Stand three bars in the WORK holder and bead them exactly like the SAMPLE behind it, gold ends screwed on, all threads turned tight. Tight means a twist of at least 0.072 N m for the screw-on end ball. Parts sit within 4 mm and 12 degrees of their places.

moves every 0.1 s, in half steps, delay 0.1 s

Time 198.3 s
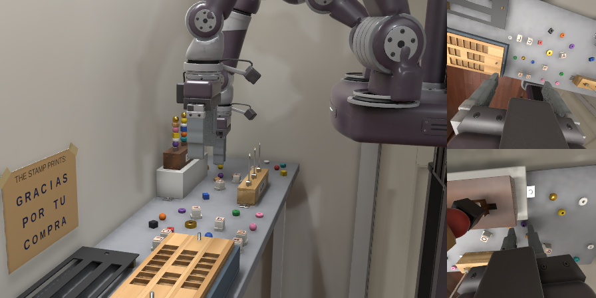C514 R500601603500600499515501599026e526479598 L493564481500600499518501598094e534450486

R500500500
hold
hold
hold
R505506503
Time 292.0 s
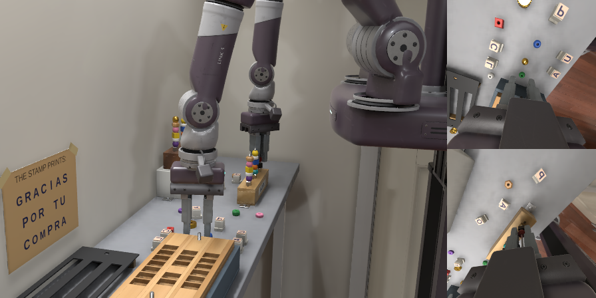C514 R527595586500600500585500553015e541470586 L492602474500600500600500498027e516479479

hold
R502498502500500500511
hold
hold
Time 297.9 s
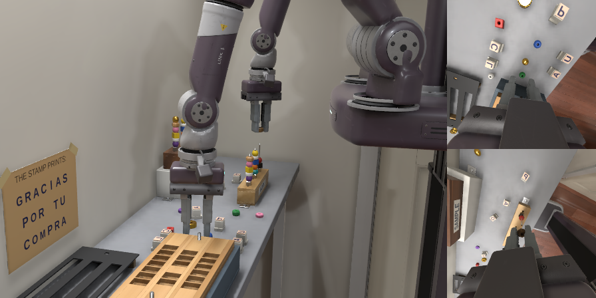C514 R527575586500600500595500532017e556454585 L492602474500600500600500498027e516479479

hold
hold
R502500502
hold
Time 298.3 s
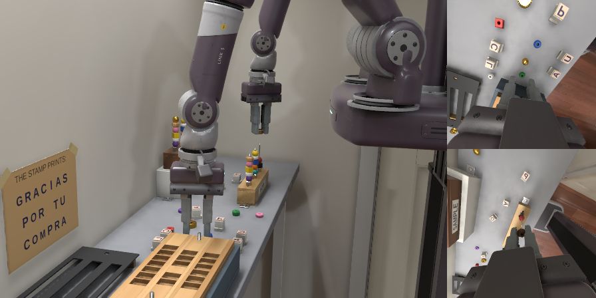C514 R527576586500600500595500532017e555455585 L492602474500600500600500498027e516479479

hold
hold
R502510500
R504522499 L502500502
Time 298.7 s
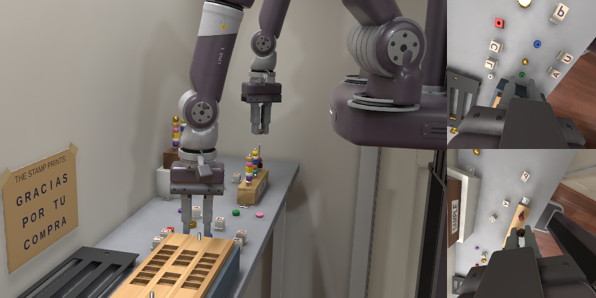C514 R527577586500600500595500532017e554455585 L492602474500600500600500498027e516479479

R504526499 L504514501
R504528499 L504528501498500498500
R502532500 L502538500
R502536500 L502540500
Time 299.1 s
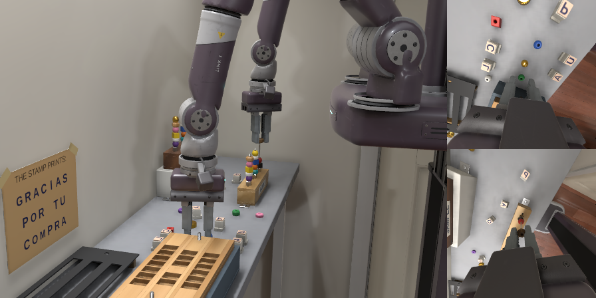C514 R527583586500600500595500532017e551459585 L492606474501600500600499498027e514482479

R502536502 L502528500
R502532502 L502514502500502502483
R504524501 L502506502
R502514500
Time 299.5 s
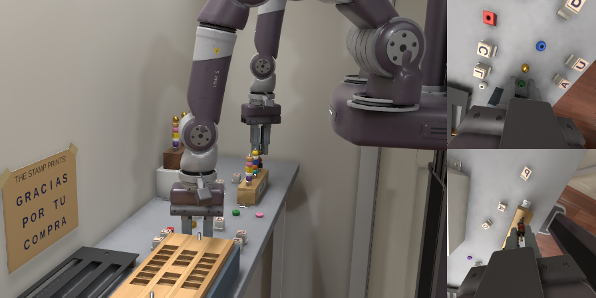C514 R527591586500600500595500532017e544466585 L492612474500600500600500498015e512488478

hold
hold
L502498500500500500494
L502498500500500500504
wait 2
R502498502500500500510 L502478502
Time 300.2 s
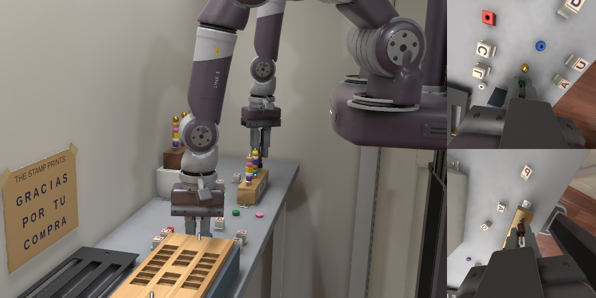C514 R527592586500600500595500532017e544467585 L492612474500600500600500498015e512488478

R502496502 L503454506500498500500
R502478502 L509428521500496500500
R502458502 L514414540500492500500
R501438506500496500500 L522416561500488500500
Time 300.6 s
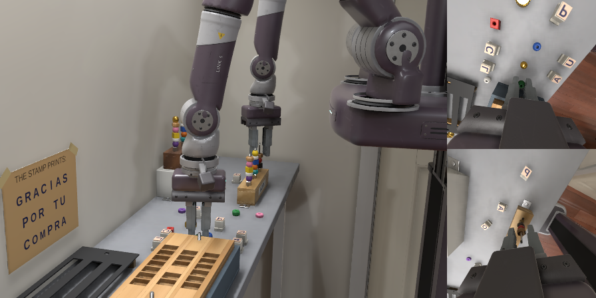C514 R527588586500600500595500532027e547463585 L493601477499600500600501500015e518475482

R498428512500492500500 L526426577502486498500
R492440528500480500500 L530438588502484498500
R486458543500470500500 L531448594502482498500
R484472551500464498500 L531458598502482498500
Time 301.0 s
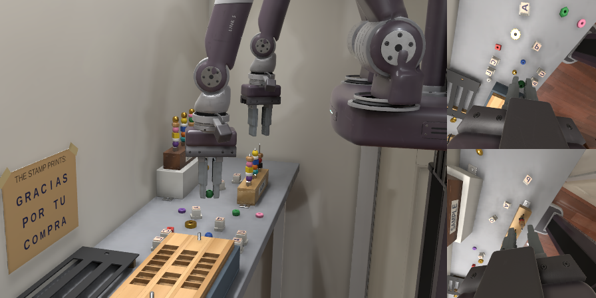C514 R526576589499600500592501539027e554455587 L498587491499600499600501510015e525465492

R484482551500464498500 L534464600502482498500
R484486551502464500500 L536468602502480500500
R486488551502464500500 L536472602502480500500
R485490549500464500500 L536474602502480498500
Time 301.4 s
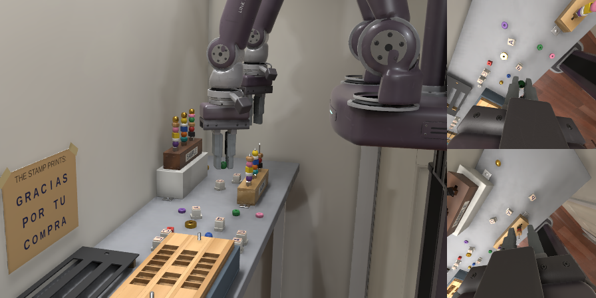C514 R522572600500600500578500563027e555454592 L504579513499600499597501524015e534459505

R485492549500464500500 L536478604504480497500
R485494549502464502500 L537482606504480497500
R485496549502464502500 L534486604502480500500
R485498549502464500500 L536488604502480500500
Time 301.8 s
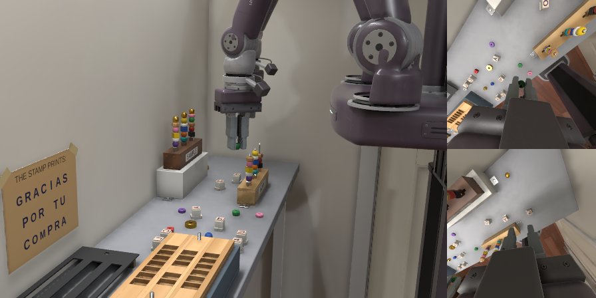C514 R518570612500600500557501582027e554455598 L511574536500600499592500539015e541457516

R485498549502464500500 L537490606502480498500
R485500549500464500500 L537492606502480498500
R485502549500464500500 L536494604502480500500
R485504547502464500500 L534498604502480500500
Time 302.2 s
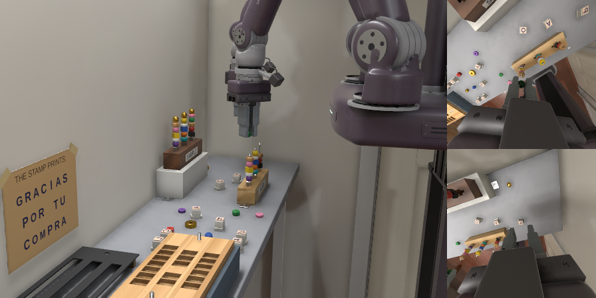C514 R515570623500600500533500595027e552457604 L518572559500600499585501552015e546459528

R485506547502464502500 L533504598502482498500
R486508541500468502500 L529508581502484498500
R489510532500474500500 L521508559504488499500
R493510521502482500500 L516508536504492499500
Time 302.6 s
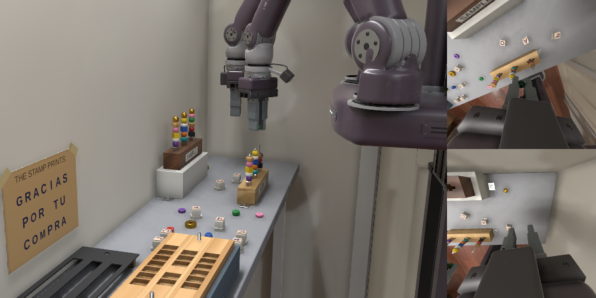C514 R511572634500600499506501600027e550461610 L524573580500600498577501563015e549465539

R498508510502490500500 L509508519502496500500
R500506502 L505508507
R502504500 L503508504
R502502498500500502500 L502506500
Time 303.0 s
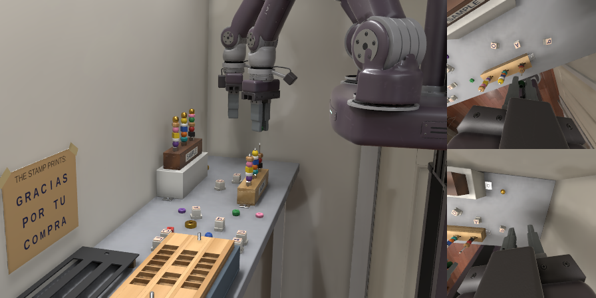C514 R510574637500600500497500600027e548464613 L526575585500600500575500566015e550467543

L502504498
L502504498
hold
hold
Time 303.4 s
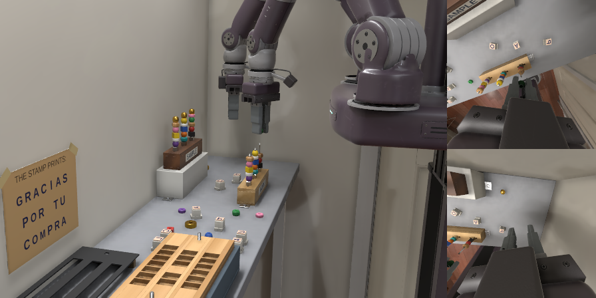C514 R510575637500600500497500600027e548464613 L526576586501600500575500566015e549468543

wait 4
R499496496 L501498496
hold
L501498496
hold
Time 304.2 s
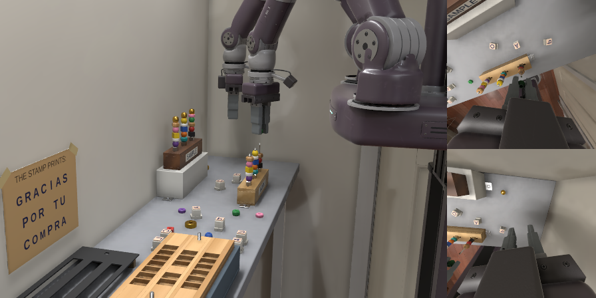C514 R510574637500600500497500600027e548464613 L526576585501600500575500566015e549468543

hold
L502508498
L504518497
L502524498
L502524498
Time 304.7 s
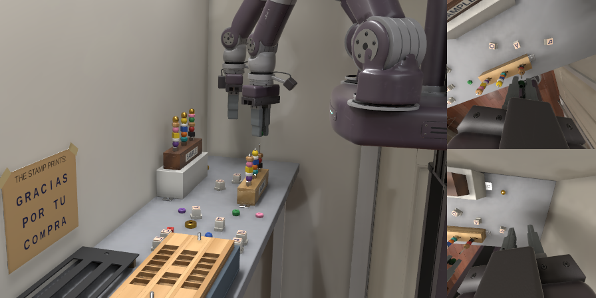C514 R510574637500600500497500600027e548464613 L527579585501600500575500566015e549471545

L502526498
L502528498
L502526498
L502524498500498502500
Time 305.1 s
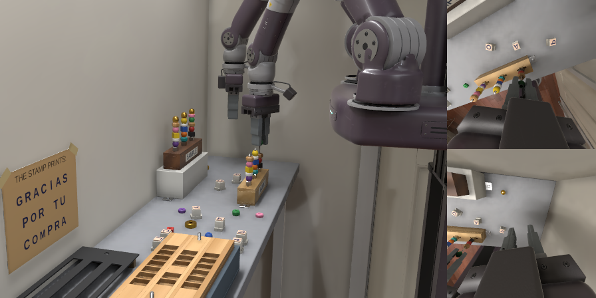C514 R510574637500600500497500600027e548464613 L527585585501600500575500566015e548474546

L502518498
L502508498
L502502498
hold
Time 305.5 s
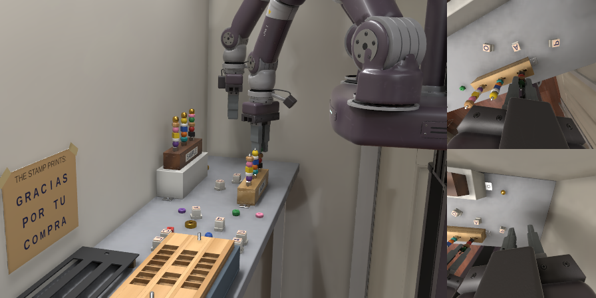C514 R510575637500600500497500600027e548464613 L527589585500600500574500567015e547477548

hold
L500498498500500500512
hold
L502498498
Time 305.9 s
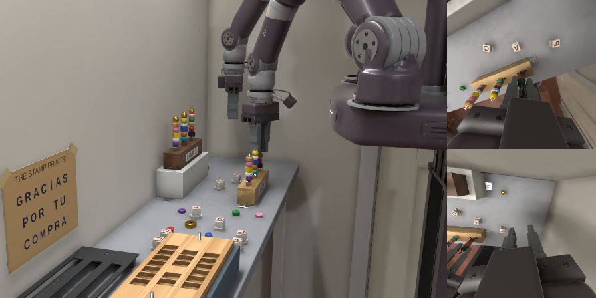C514 R510574637500600500497500600027e548464613 L526589585500600500574500567027e547477548

hold
L502494498
L502478498
L501460496
L502440484
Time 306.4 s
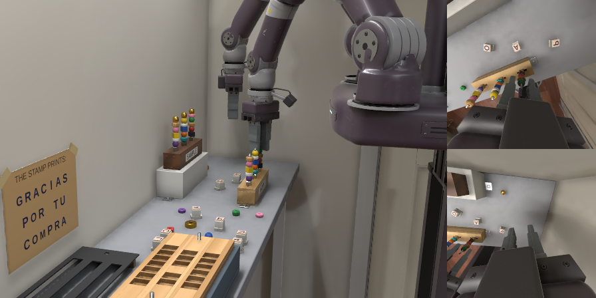C514 R510575637500600500497500600027e548464613 L526587585500600500574500567027e548475547

L500432464
L499450431
L496474406
L494496396
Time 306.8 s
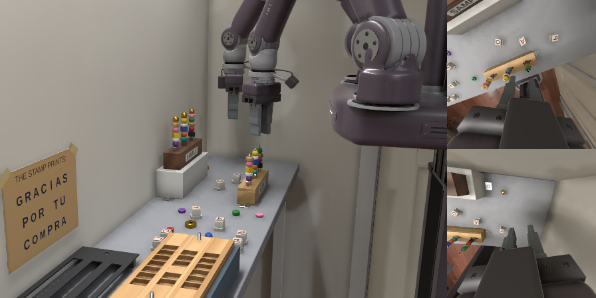C514 R510575637500600500497500600027e548464613 L526575577500600500574500567027e550464538

R502498498 L496512393
L496524395
L496532395
L497542399
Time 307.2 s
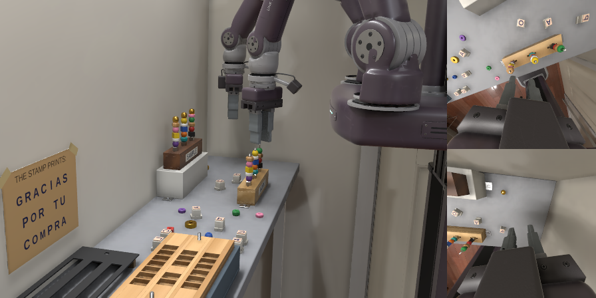C514 R510575637500600500497500600027e548464613 L525577555500600501574499567027e547459528

L495550404
L496560412
L498568423
L500566445
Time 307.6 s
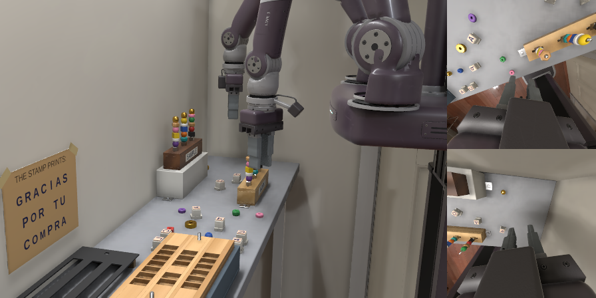C514 R510574637500600500497500600027e548464613 L524588535501600500575499567027e540464522

L499554468
L502538484
L503522491
L503512495
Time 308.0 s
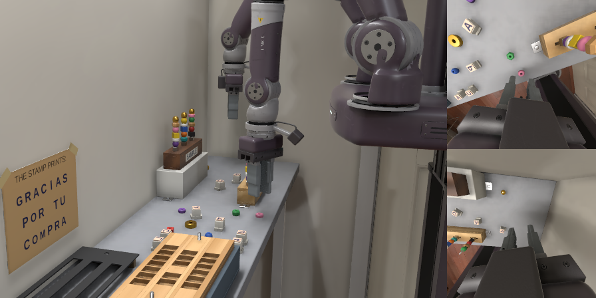C514 R510575637500600500497500600027e548464613 L524600527501600500575500567027e532474521

L502508498
hold
hold
hold
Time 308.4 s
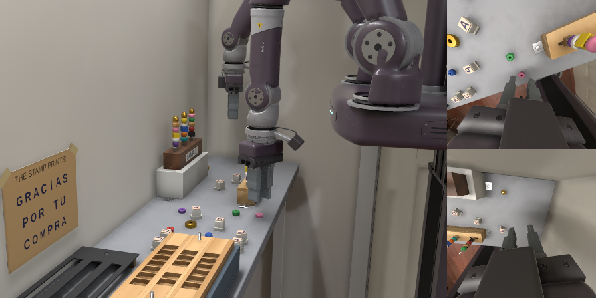C514 R510575637500600500497500600027e548464613 L524602527501600500575500567027e532475522

L504506497
L506518497500500502500
Re500498500 L504530497e502530500
Re496500501 L502536498e505538495
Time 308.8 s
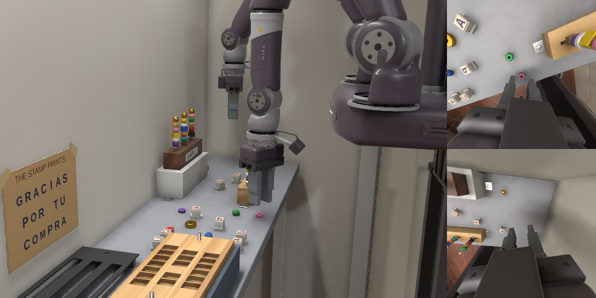C514 R510575637500600500497500600027e548464613 L525606527500600500575500567027e532479522

Re496500501 L502532498e504534497
Re496500501 L502524500e502524500
L502514500
L500508500
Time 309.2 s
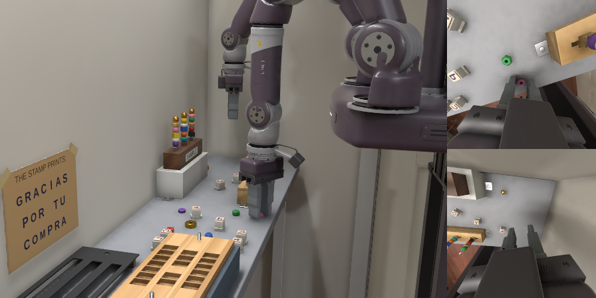C514 R510575637500600500497500600027e547464613 L525612527500600500575500567027e532485522

hold
hold
L502498498500500500487
hold
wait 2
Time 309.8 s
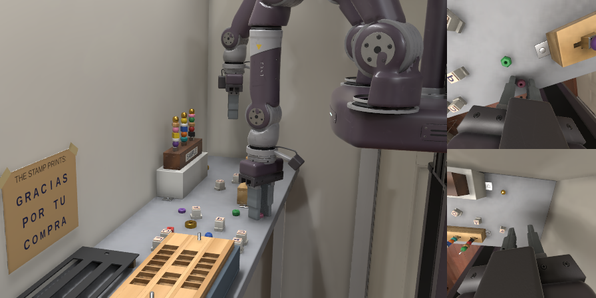C514 R510575637500600500497500600027e547464613 L525612527500600500575500567027e531486523

hold
hold
hold
hold
L502480498502500502496
